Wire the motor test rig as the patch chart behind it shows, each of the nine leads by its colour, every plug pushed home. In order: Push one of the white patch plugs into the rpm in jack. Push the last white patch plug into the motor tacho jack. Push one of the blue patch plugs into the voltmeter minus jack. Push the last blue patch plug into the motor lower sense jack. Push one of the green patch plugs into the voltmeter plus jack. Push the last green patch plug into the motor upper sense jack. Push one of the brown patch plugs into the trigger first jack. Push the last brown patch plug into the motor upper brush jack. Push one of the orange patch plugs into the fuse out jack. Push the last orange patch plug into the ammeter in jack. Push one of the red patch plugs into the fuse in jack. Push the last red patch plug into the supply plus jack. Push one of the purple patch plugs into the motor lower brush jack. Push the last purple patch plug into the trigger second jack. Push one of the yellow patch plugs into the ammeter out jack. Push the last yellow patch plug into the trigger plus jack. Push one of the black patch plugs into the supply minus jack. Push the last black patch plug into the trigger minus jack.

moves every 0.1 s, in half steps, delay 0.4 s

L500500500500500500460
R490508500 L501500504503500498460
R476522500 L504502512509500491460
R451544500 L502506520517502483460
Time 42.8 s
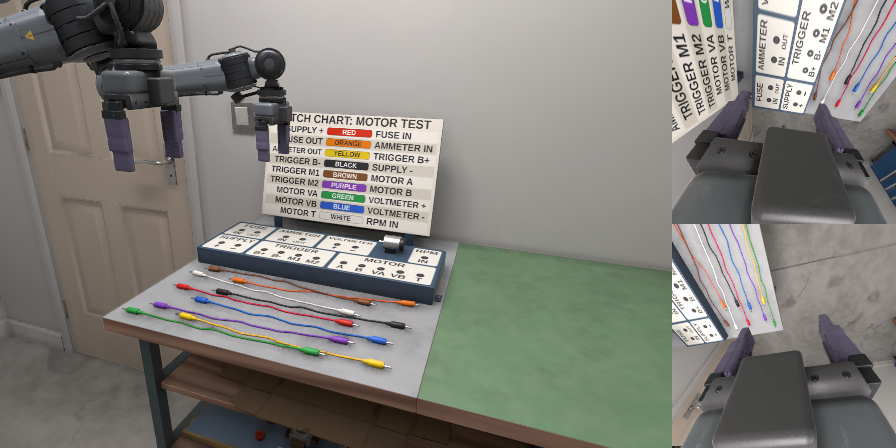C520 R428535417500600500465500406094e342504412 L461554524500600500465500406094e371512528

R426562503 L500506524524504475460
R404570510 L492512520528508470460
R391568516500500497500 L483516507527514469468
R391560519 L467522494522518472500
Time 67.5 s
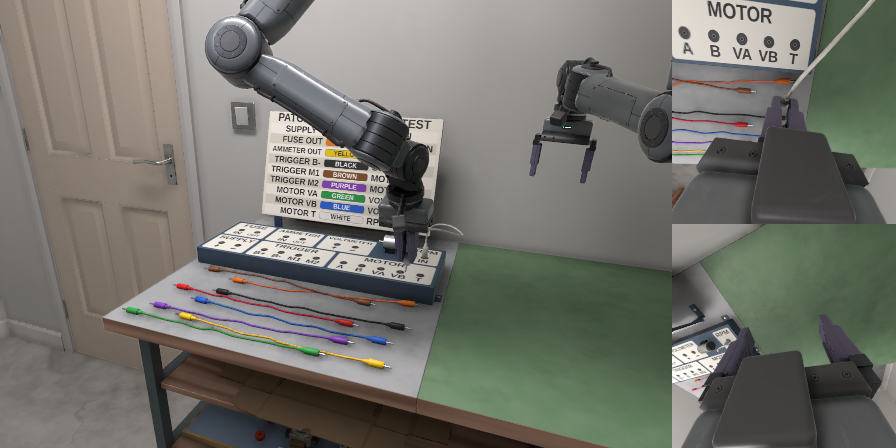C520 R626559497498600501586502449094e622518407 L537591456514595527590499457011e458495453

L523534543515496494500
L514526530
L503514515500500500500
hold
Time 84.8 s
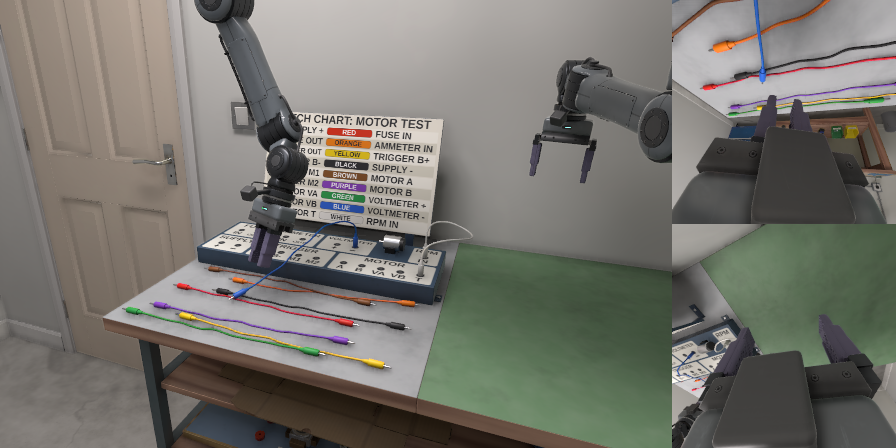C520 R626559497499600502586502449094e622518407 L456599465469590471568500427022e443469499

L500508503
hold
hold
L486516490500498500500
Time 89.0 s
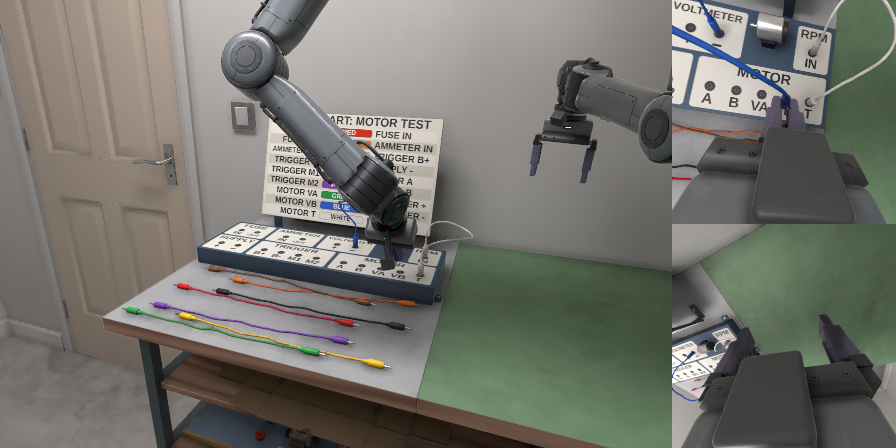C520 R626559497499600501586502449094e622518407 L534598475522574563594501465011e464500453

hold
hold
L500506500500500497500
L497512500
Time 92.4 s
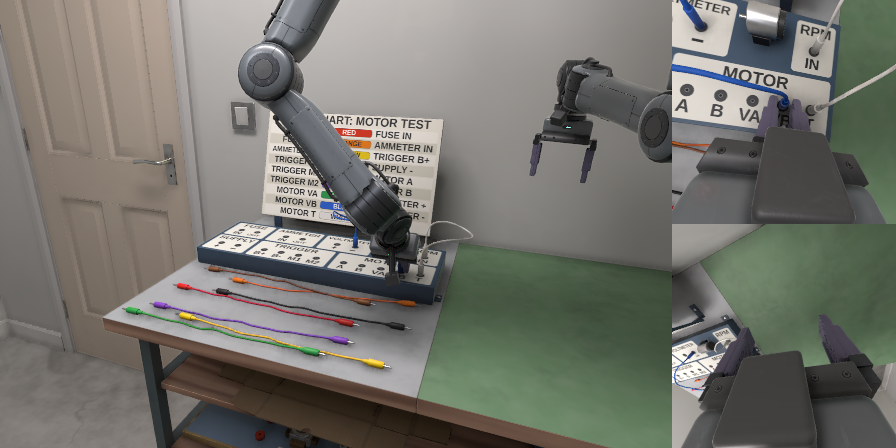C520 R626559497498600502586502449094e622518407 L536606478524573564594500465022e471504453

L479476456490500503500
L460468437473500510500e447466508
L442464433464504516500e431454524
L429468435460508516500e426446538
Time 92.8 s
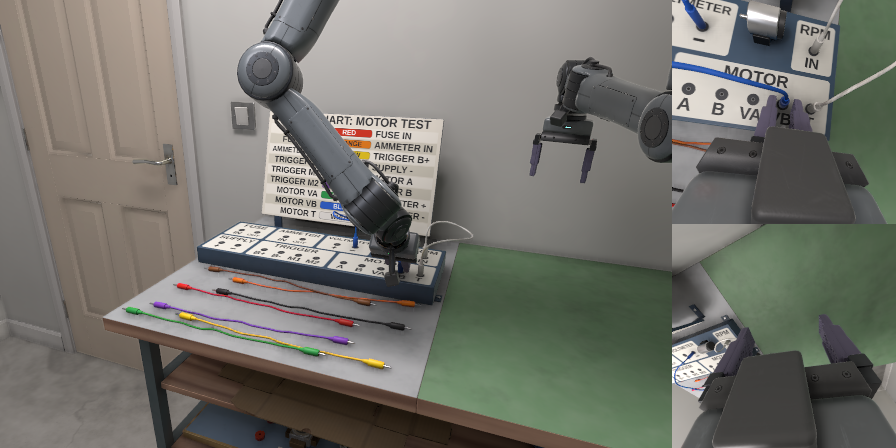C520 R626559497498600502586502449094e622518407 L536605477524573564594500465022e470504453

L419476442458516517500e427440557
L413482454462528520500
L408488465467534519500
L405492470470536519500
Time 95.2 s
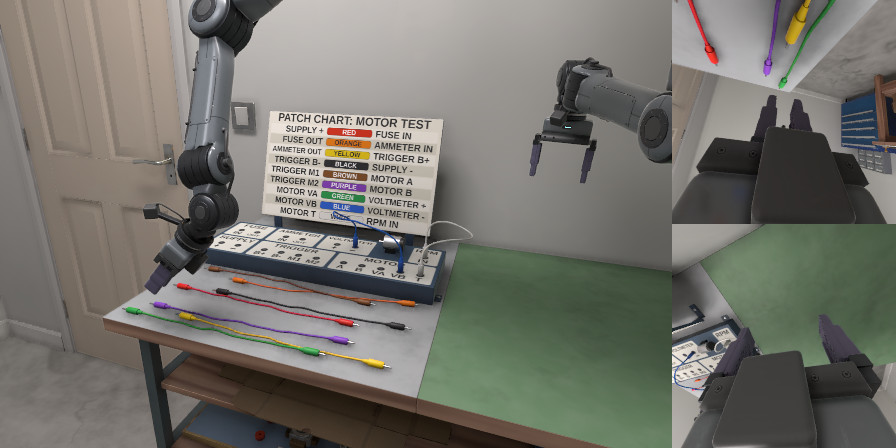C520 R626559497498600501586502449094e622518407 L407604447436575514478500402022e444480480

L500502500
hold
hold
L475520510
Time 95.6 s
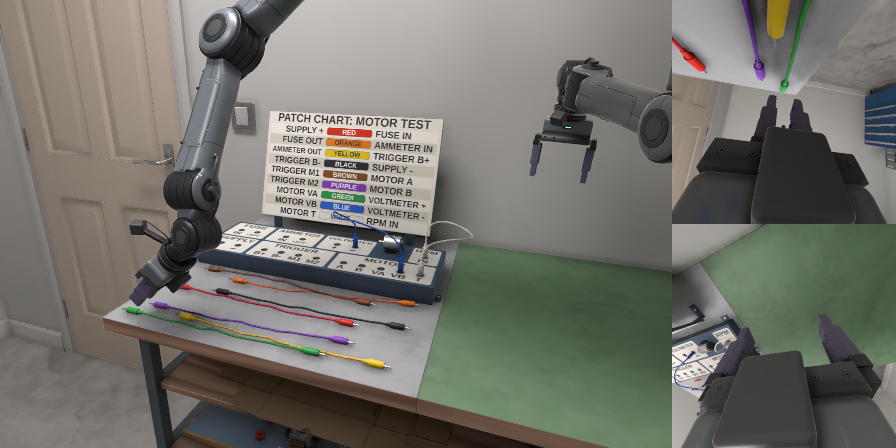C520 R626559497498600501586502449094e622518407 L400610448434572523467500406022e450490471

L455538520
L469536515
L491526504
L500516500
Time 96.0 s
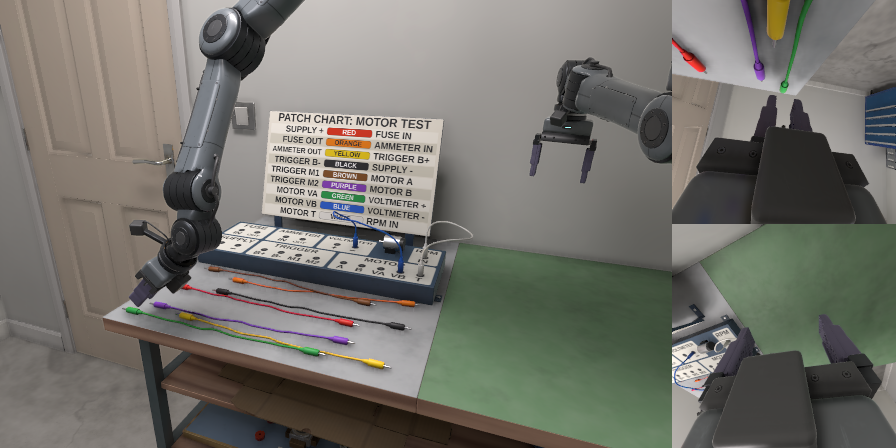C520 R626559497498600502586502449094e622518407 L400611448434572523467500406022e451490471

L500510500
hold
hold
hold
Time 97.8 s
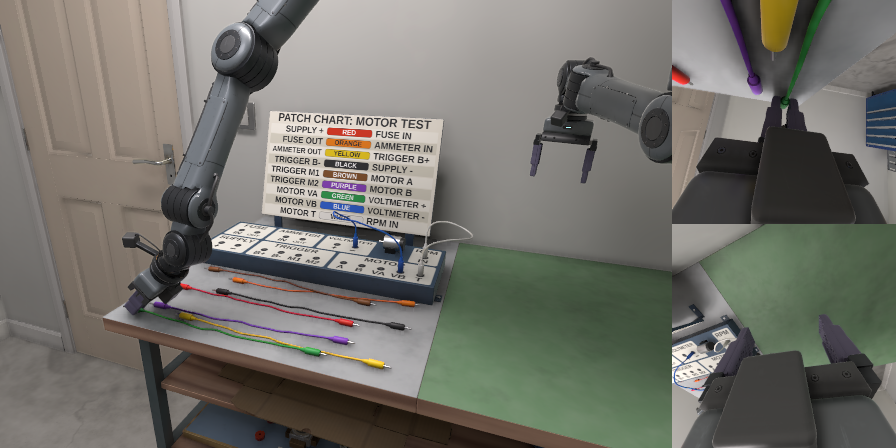C520 R626559497499600501586502449094e622518407 L395616451434572523467500406011e457496465

L576454541495464462500
L585462543498462460500
L587468543500464458500
L591472548503464459500
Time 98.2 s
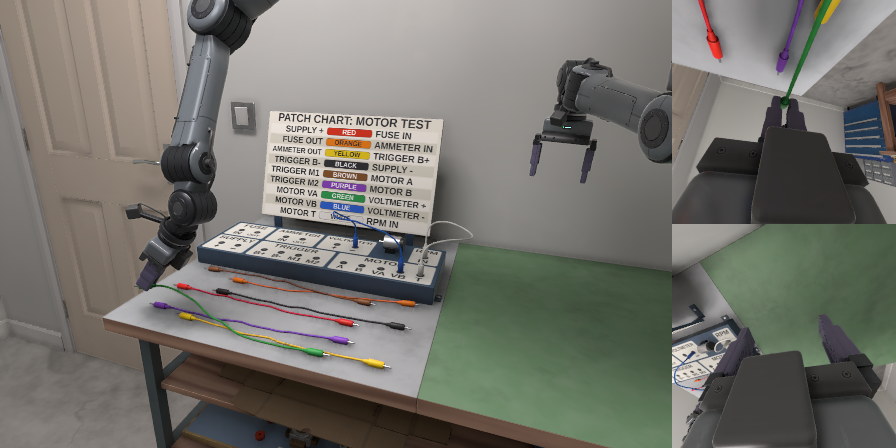C520 R626559497498600502586502449094e622518407 L402605455446583510483500401011e443479481

L595478550505464459500
L596482552508464460500
L597484553509464461500
L598488555513464464500
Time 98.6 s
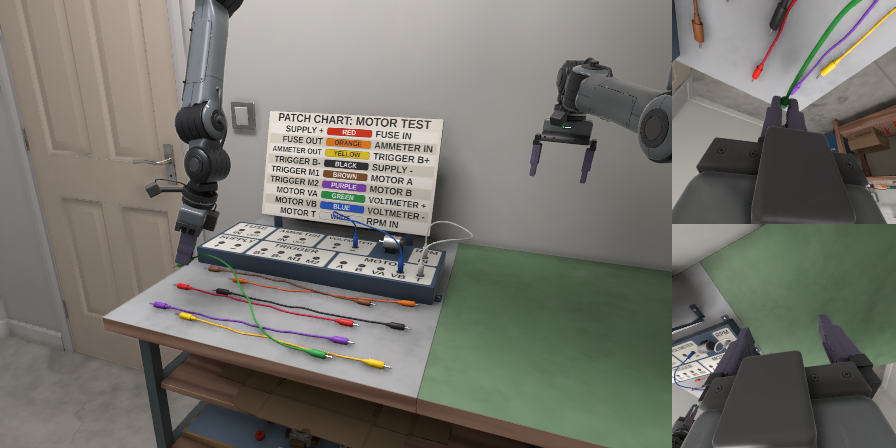C520 R626559497498600502586502449094e622518407 L421597465472596498510501401011e439461497

L599492557516464464500
L599494557519464464500
L601496558522464465500
L598500558524464468500
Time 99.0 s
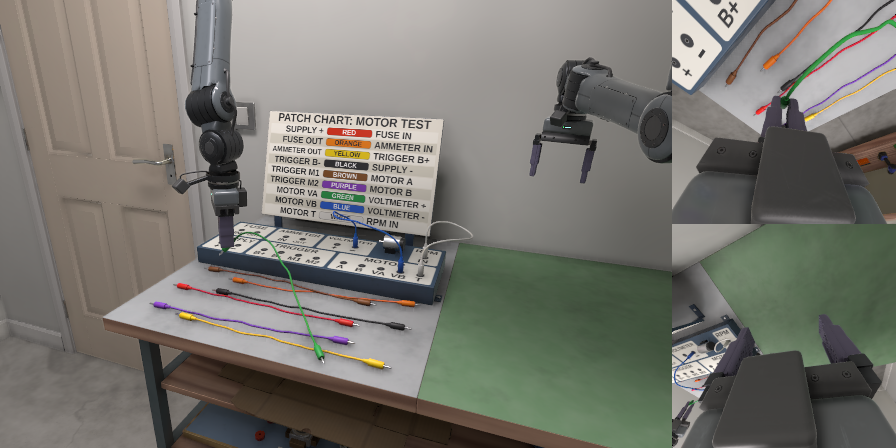C520 R626559497498600502586502449094e622518407 L442592477501600500537500407011e439453504

L597504561525464470500
L597508563527464473500
L596514566529466475500
L594518566530466476500
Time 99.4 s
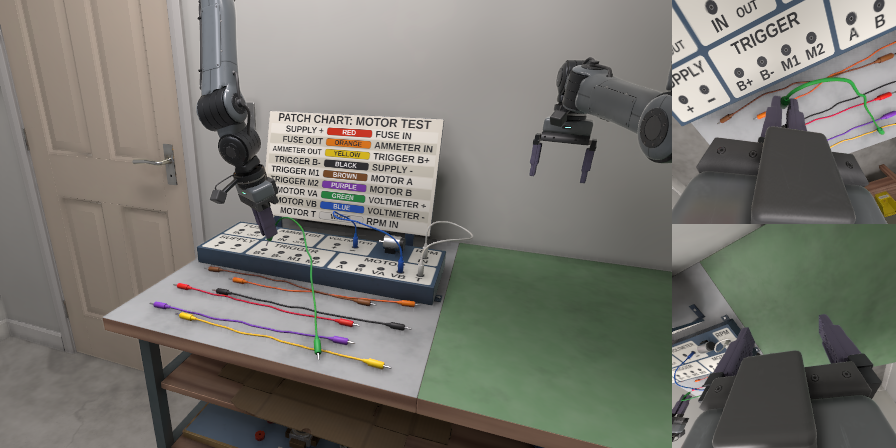C520 R626559497498600502586502449094e622518407 L464591489524595519561500421011e439454503

L583524564528470480500e529582455
L570528560522474487500
L550528550514484492500
L530524535506494498500
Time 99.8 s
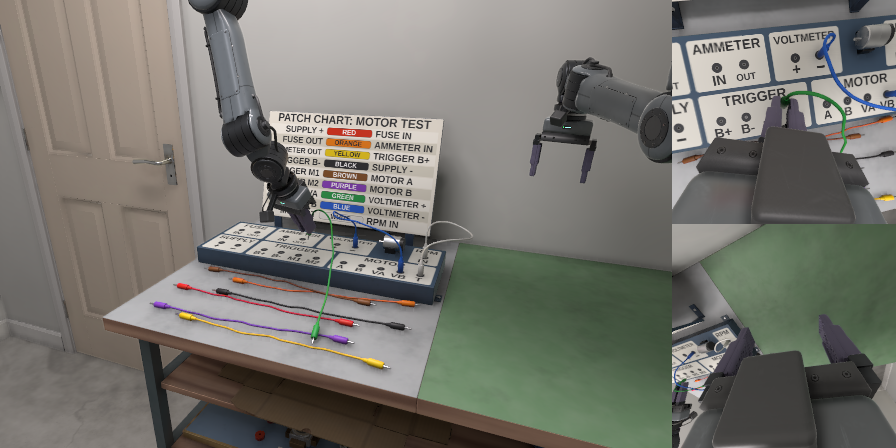C520 R626559497498600501586502449094e622518407 L485594504534582546580500440011e440466495

L512516521
L505506507500500500500
hold
hold
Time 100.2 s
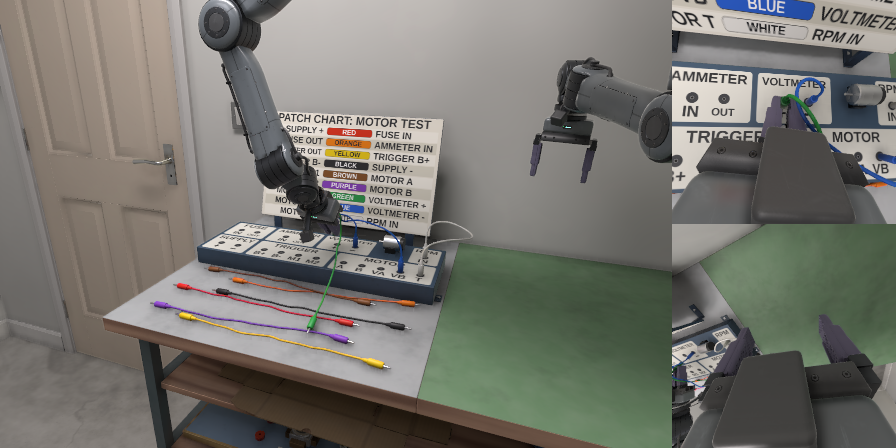C520 R626559497499600501586502449094e622518407 L499600516532571562589500454011e447482486

L500500500
L500502500
L501506502
L501510502
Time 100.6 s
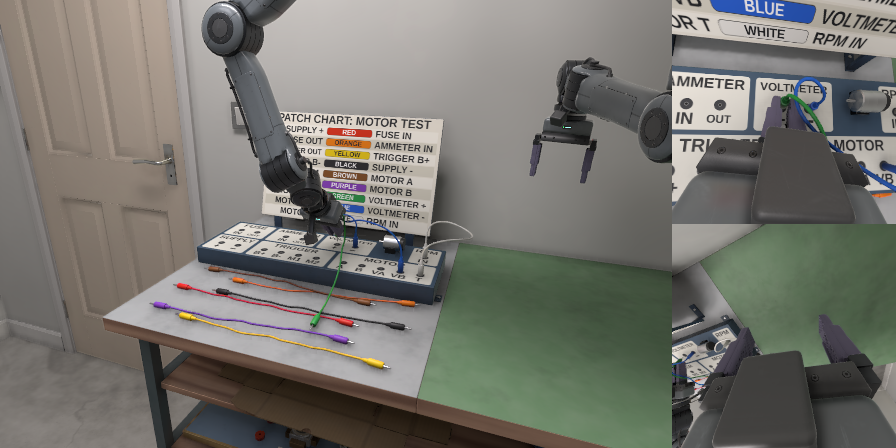C520 R626559497498600501586502449094e622518407 L500601518532571563589500454011e448484486

L500512500
L500510500
L500510500
L500510500
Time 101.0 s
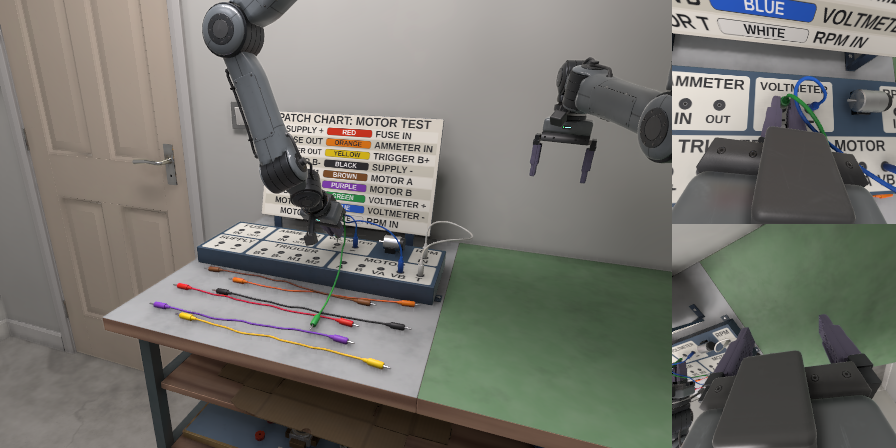C520 R626559497498600502586502449094e622518407 L500602518532571563589500454011e448485486

hold
hold
L502512496498500501500
L501520494497500502500
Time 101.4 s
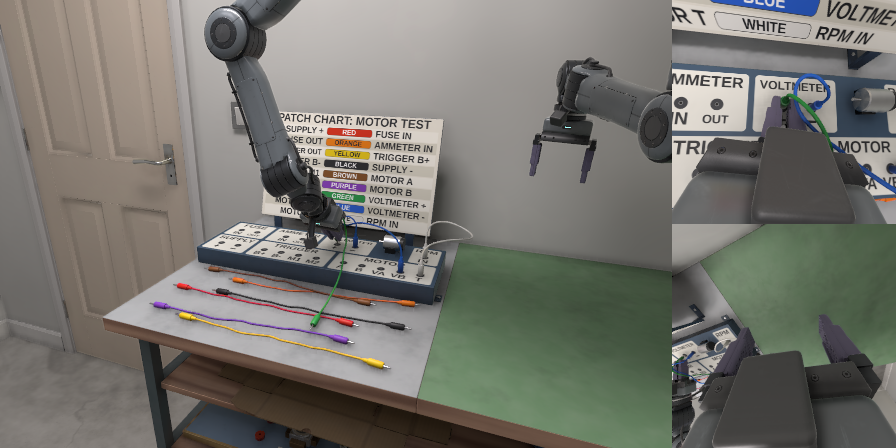C520 R626559497498600502586502449094e622518407 L500604518532571563589500454011e450486485

L501524492
L503528490494502502500
L502526489492502503500
L502524489
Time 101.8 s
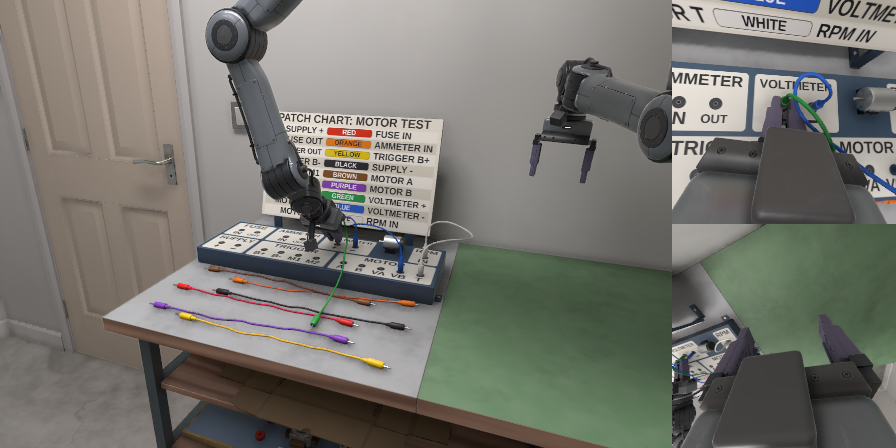C520 R626559497498600502586502449094e622518407 L500605518532571563589500454011e450487484

hold
hold
L502510496494500502500
L503500500498500501500
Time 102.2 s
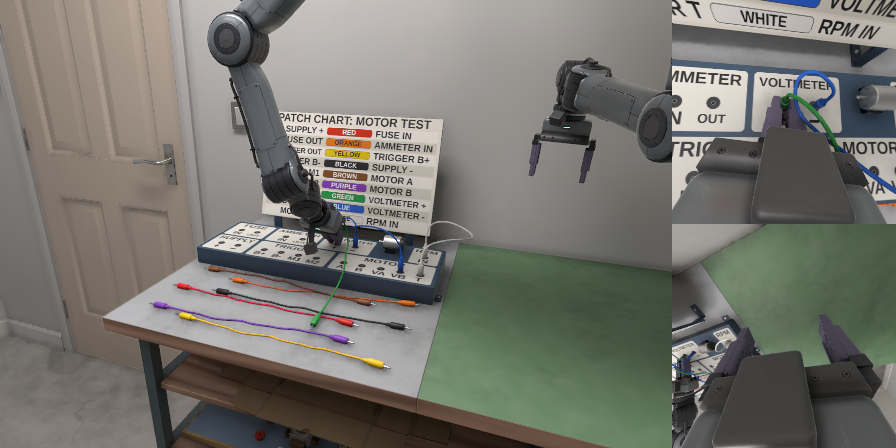C520 R626559497498600502586502449094e622518407 L500607518533570563589500454011e452489483

L501498502
hold
hold
hold
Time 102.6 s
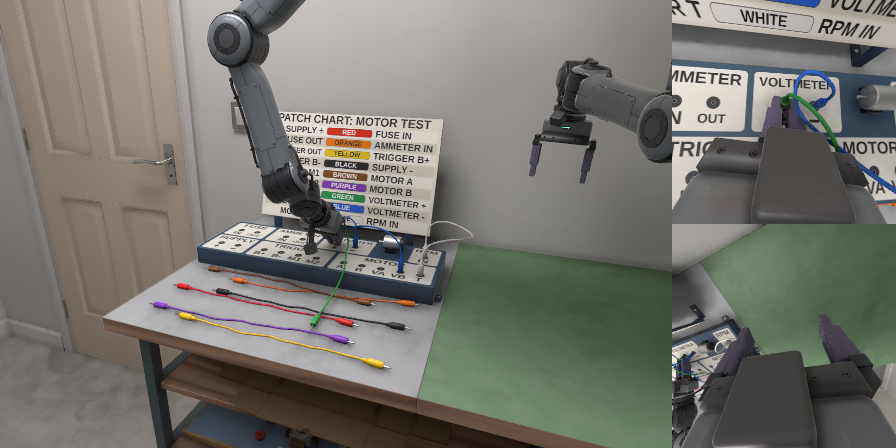C520 R626559497498600502586502449094e622518407 L500607518533570563589500454011e451489483

L501498502500500500511
hold
hold
hold
hold
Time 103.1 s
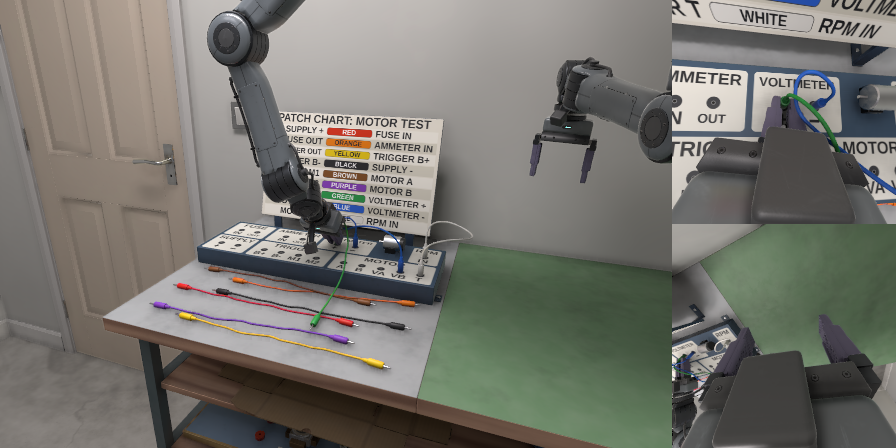C520 R626559497498600502586502449094e622518407 L500607518532571563589500454011e451489484

hold
L496496491
L488490477
L475484451
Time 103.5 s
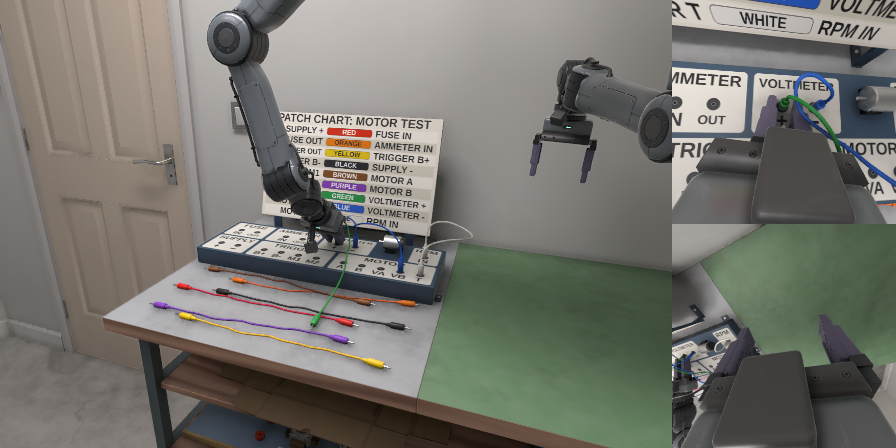C520 R626559497498600502586502449094e622518407 L500606518532571563589500454022e451488484

L460478427500498500500
L451480407e484488464
L446484396502498499500e490496455
L444490390492498503500
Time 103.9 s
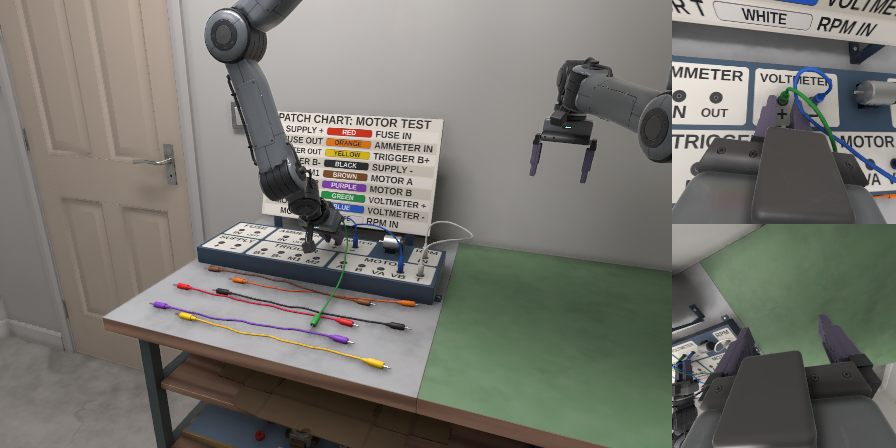C520 R626559497498600502586502449094e622518407 L498605515532571563589500454022e450487483

L443494386478496511500
L444496397467496516500
L453496406458498520500
L462496419453498524500
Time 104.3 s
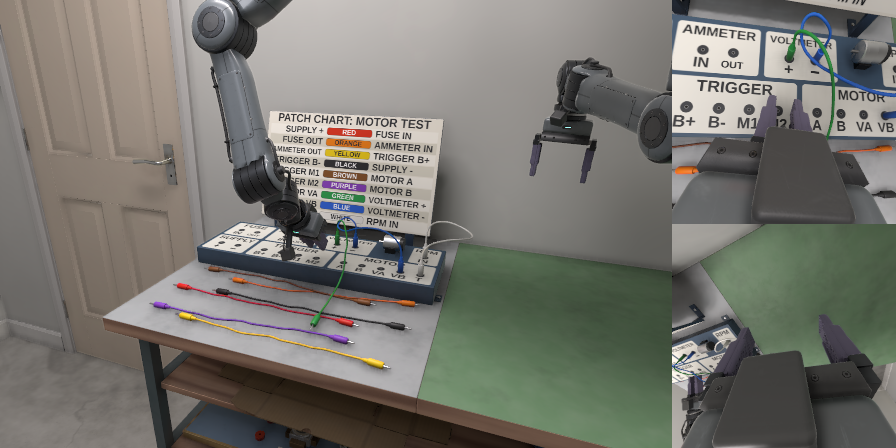C520 R626559497498600501586502449094e622518407 L487601493531571563589500455022e447485475

L473494431452496522500
L483492438452496522500
L493492446452498522500
L506492454449498522500
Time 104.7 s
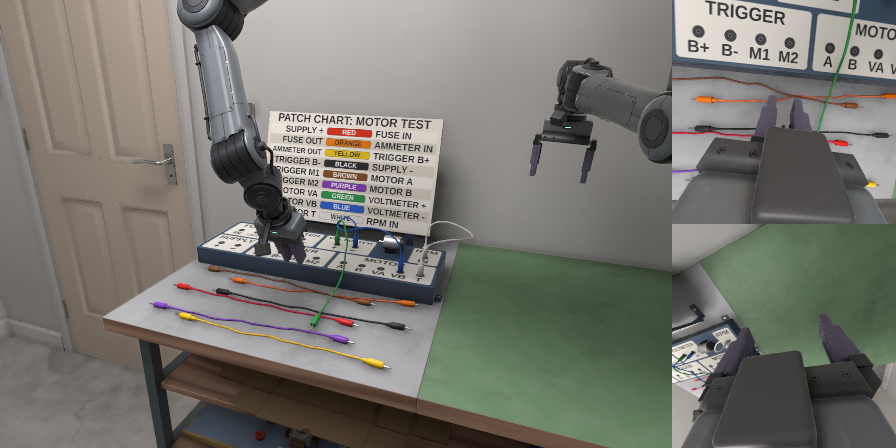C520 R626559497498600502586502449094e622518407 L476600471519589541590500457022e441477475

L520490459449498522500
L532488465451498520500e520508549
L540492469454498518500e527528537
L545498480457500519500
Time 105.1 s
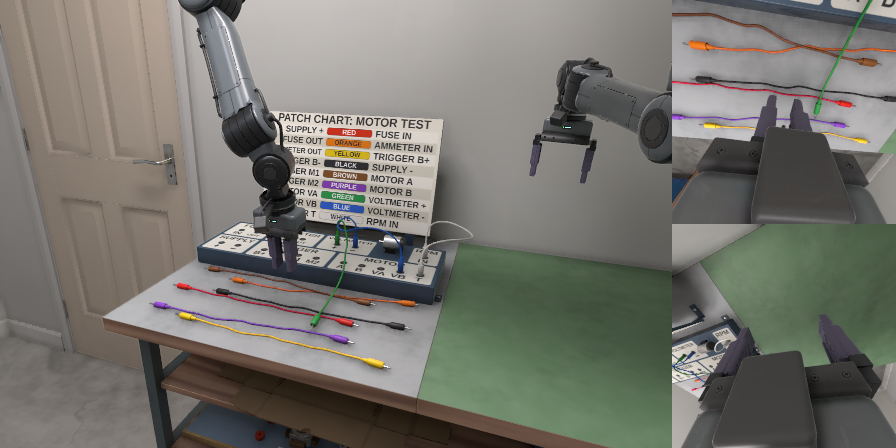C520 R626559497498600502586502449094e622518407 L473598457503600506592500460022e438469486

L550508481455500520500
L554522486457498519500
L549542492461498518500
L537556496469500515500
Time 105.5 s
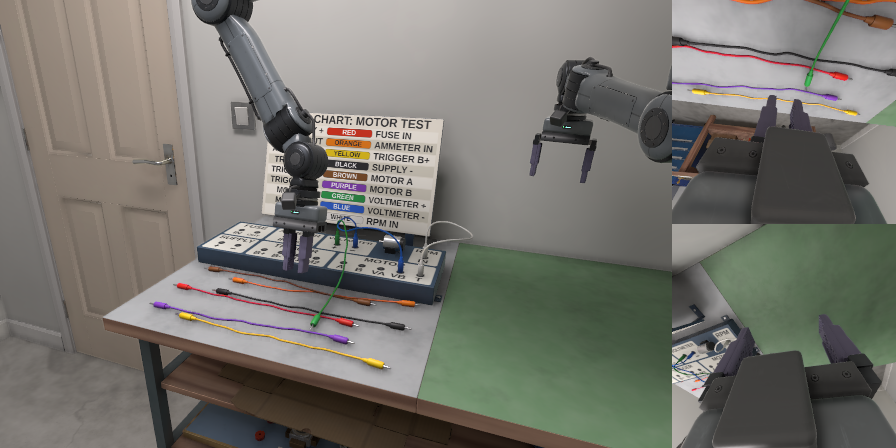C520 R626559497499600502586502449094e622518407 L480596449489595471592499461022e442470495

L523552498481500508500
L510538500
L501520502
L501508502
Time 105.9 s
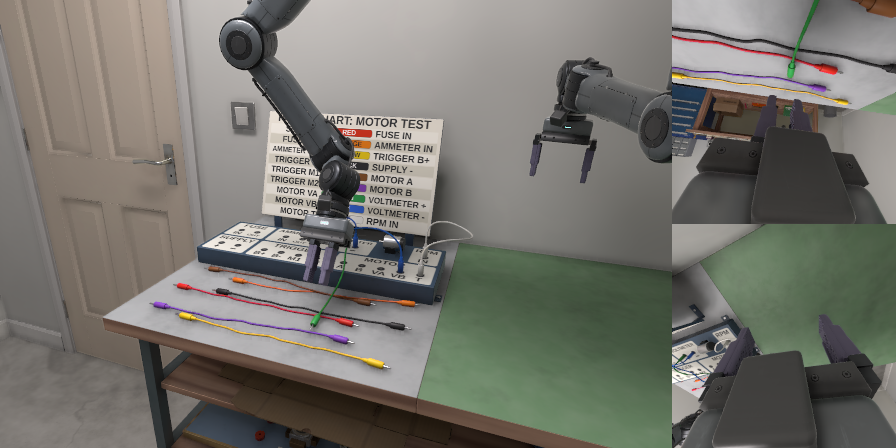C520 R626559497499600502586502449094e622518407 L490603446478580445592500462022e454488494

hold
hold
L488520484500490500500
L481540470500482500500
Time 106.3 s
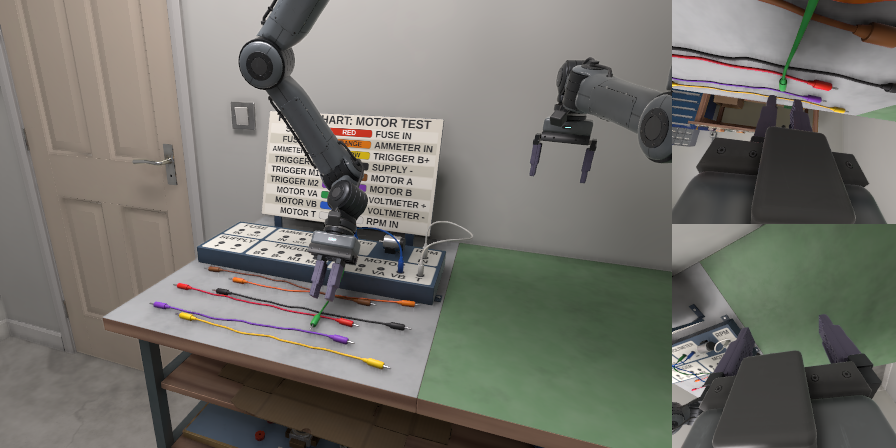C520 R626559497498600502586502449094e622518407 L492610446476577441592500462022e463498492

L484538474500488500500
L498526494
L501516502
L498510501
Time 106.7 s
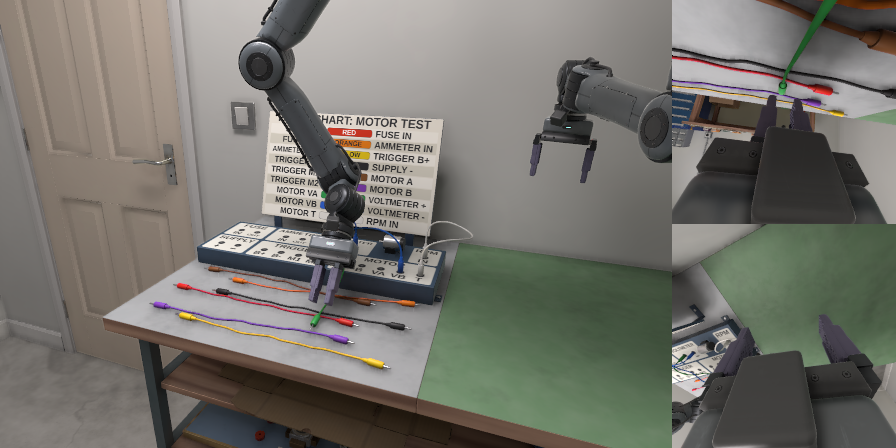C520 R626559497498600502586502449094e622518407 L491613444479577439594500467022e463498491

L500506500
hold
hold
L498500501500500500478
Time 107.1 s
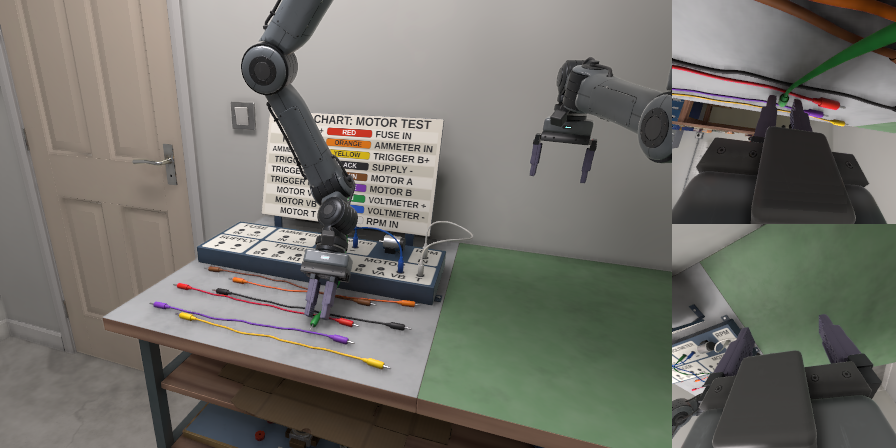C520 R626559497498600502586502449094e622518407 L489618442481577439595500470022e465500488

hold
hold
hold
hold
hold
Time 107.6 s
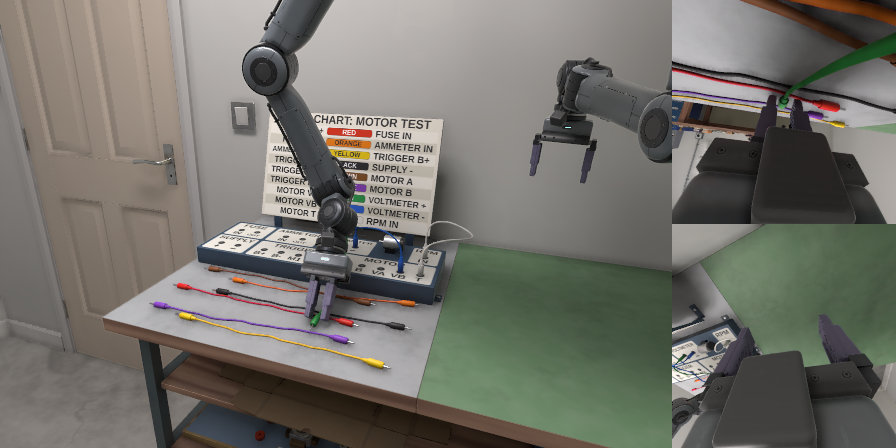C520 R626559497498600502586502449094e622518407 L490619442481577439595500470022e466501488

hold
hold
L500480500
L504460502504502499500
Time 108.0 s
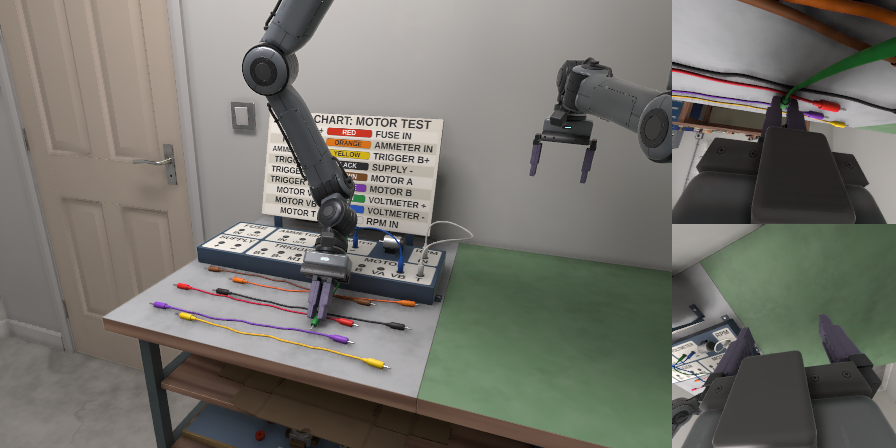C520 R626559497498600502586502449094e622518407 L489619442481577439595500470011e466501488

L506444508517506496500
L513432511531510488500
L520432518540512484500
L526440523543512481500e448434517
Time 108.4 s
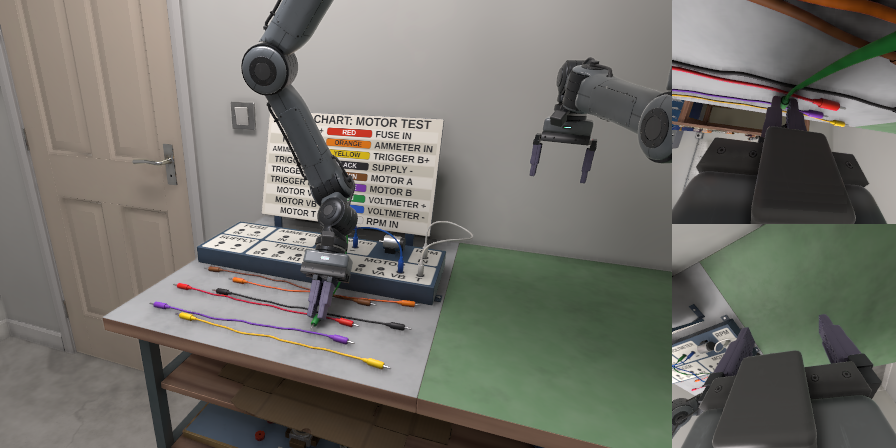C520 R626559497498600501586502449094e622518407 L490617442481577439595500470011e464500488

L530454525542512480500
L529466526539512482500
L527474527536510482500
L528480529536510482500
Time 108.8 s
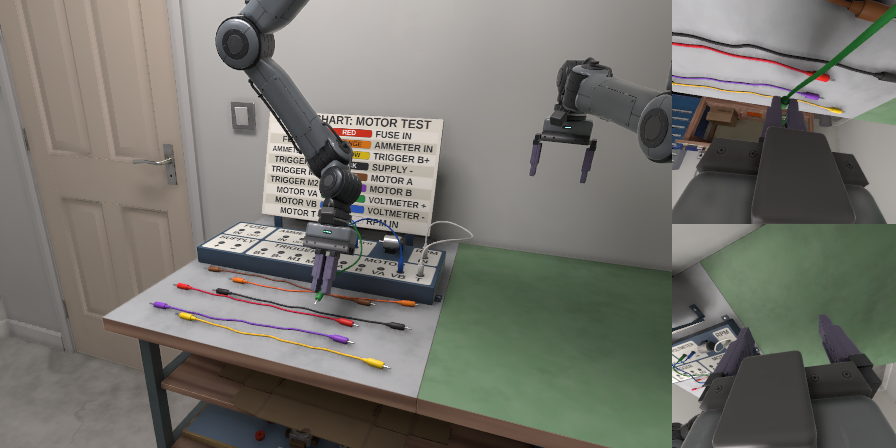C520 R626559497498600502586502449094e622518407 L492603445483589458593500463011e452487490

L528484532538510480500
L533488536540512477500e497516455
L537490545546512475500e502524444
L539496548547512474500
